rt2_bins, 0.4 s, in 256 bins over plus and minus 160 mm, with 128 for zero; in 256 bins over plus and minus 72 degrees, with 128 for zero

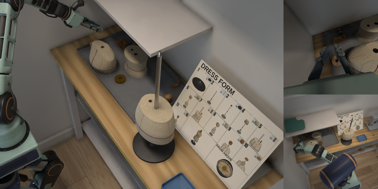R 606 398 123, 72 -9 -69, -10 -99 3, 28. Base. Camera 22 -837 1168, 38 54 -75, 83 -56 1

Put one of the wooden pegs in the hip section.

0 179 104 105 130 129 105 204 128 128 128
